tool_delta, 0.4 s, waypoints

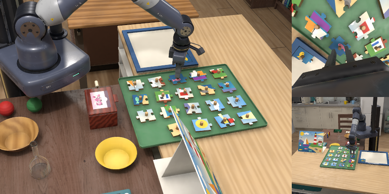R 169 962 1250, 0 100 0, -21 0 -98, 30. Base. Camera 1011, 2 66 75, 100 -3 0

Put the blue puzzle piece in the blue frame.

R498498522 B500500500
